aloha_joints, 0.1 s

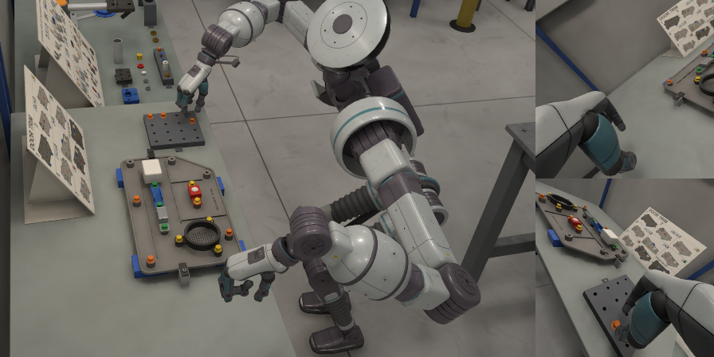R joints 120 80 -81 135 78 -59 23, 580 -253 69, 0 0 -100, 82 57 0, 14, tips 21 34 153, 23 82 155, 9 54 93. L joints -7 72 74 110 86 -85 2, 518 664 194, 1 -1 -100, -100 2 -1, 29, tips 22 -24 153, 22 -93 155, 9 -54 92. Torso joints 285. Base. Camera 717 1616 1348, -17 -75 -64, -98 14 10
[-0.116, 1.252, 1.293, 1.927, 1.505, -1.482, 0.034, 0.24, 0.022, -0.024, 0.153, 0.022, -0.093, 0.155, 0.009, -0.054, 0.092, 2.091, 1.398, -1.406, 2.359, 1.357, -1.024, 0.410, 0.12, 0.021, 0.034, 0.153, 0.023, 0.082, 0.155, 0.009, 0.054, 0.093, 0.285, 0.000, 0.000, 0.000]

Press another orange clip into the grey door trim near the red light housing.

[-0.115, 1.253, 1.296, 1.926, 1.506, -1.485, 0.034, 0.24, 0.021, -0.024, 0.153, 0.022, -0.092, 0.154, 0.009, -0.054, 0.093, 2.168, 1.401, -1.499, 2.361, 1.347, -1.004, 0.417, 0.12, 0.021, 0.033, 0.153, 0.023, 0.082, 0.155, 0.009, 0.054, 0.092, 0.284, 0.000, 0.000, 0.000]
